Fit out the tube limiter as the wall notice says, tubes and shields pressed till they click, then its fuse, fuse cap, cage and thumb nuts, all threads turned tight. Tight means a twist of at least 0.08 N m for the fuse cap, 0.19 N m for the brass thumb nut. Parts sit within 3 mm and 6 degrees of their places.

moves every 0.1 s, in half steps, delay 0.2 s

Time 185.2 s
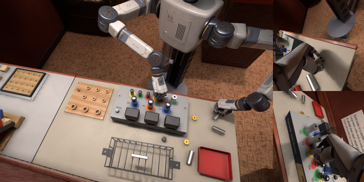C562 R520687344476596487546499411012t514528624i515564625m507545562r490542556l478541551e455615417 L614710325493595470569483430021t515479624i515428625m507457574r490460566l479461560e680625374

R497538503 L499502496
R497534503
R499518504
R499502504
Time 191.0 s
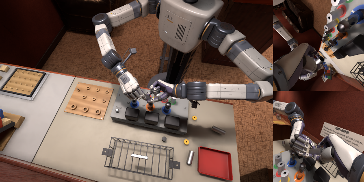C562 R499649325553580471526453416014t515527624i516567625m506543574r490540566l479539560e441634436 L506654325414541470515465408011t515472624i515435625m507455563r490458556l478459551e630625319

Rt500507498i500494498m500500498r500500499l500501498
Rt501513497i501491497m500500497r500500497l501500497
Ri501490497m500500497l501501497 Lt501494499i500505499
Rm500500497r500500497l501501497 Lt500499500i500500501
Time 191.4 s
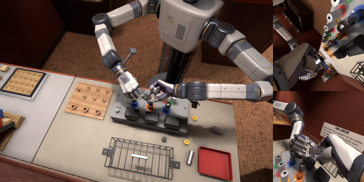C562 R499649325553580471526453416012t515527624i515565625m506544573r490540565l478539559e441634436 L506654325414541470515465408011t515472624i515435625m507455563r490458556l478459551e630625319

Rm500500497r500500497 Lt500502500i500498500
Rm500500497r500500497l500500498 Lt500504500i500496500
Rm500500497r500500497l500500498 Lt500507500i500493499m500501503r500501502l500501501
Lt500506500m500501506r500503503l501503503
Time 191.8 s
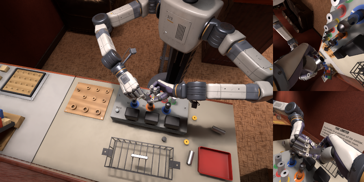C562 R499649325553580471526453416012t515528624i515565625m506544569r491540561l479540555e441634436 L506654325414541470515465408014t515474624i515433626m507455563r490458556l478459551e630625319

Rm500500497r499501497l500501498 Li500497500r500501506l501502505
Lm499500506r500500504
Rm500500497l500501498 L516494504500498500500m499500506r500501503
L542484509503496499500r500500502l500500502
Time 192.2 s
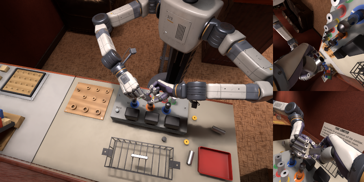C562 R499649325553580471526453416012t515528624i515565625m506544566r490540558l479541553e441634436 L506654325414541470515465408023t515480624i515426625m507456568r490460561l479461555e630625319

R504504508501500504500m500501498r500502499l500501499 L576486507513486500500r500500502
R510512519502500513500 L605504494527468501500m500500501r500500502l500500502
R517520530506500525500 L617524483540454502500r500500502
R522524538508500537500 L609534476544448501500r500500502l500500502
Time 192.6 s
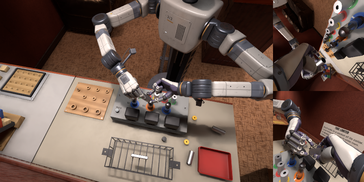C562 R499650326552581472526453416012t515528624i515565625m506544563r490542556l478542551e440633437 L515652325415542467521469407024t515480624i515426625m506456573r490460564l479461557e643626325

R522526540509500544500 L597536474546446502500
R520528539510500548500 L584536473546446502500
R520530539512500549500 L580534474546446502500
R522528538511500551500e524410487 L575532474546446502500e556502569
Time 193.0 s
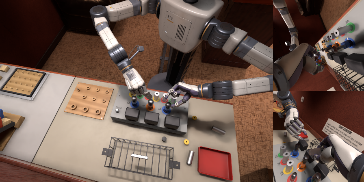C562 R502655333531592476536465414012t515528624i515565625m506545563r490542556l478542551e440618438 L536659320429553454552496415023t515480624i515426625m506456574r490460566l478461560e662628341

R522530538510500548500e530418481 L574530474546446502500
R523532536510500548500 L569530474546446502500
R519536535510502542500 L568530476546446502500
R516538531508502535500 L567530475546446502500
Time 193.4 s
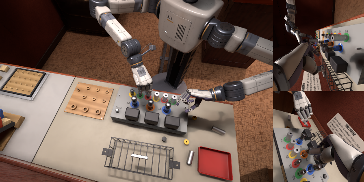C562 R504661341500598482544484412012t515528624i515565625m506545563r490542556l478542551e445603435 L551665315445567450578520441023t515480624i515426625m506456574r490460566l478461560e671628354

R510538525504500525500 L567528473546446502500
R508532514 L567528473544446501500
R502522505 L568530472547446500500
R500512500 L570530472547446500500
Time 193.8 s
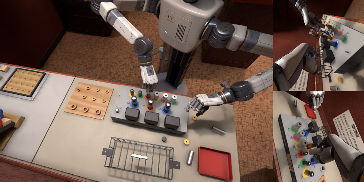C562 R506668346479597486546497411012t515528624i515565625m506545563r490542556l478542551e449599431 L564672311461581456592534480023t515480624i515426625m506456574r490460566l478461560e676622363

L570532470546446502500
L572532471544446501500
L575532470546446502500
L580534468546444502500
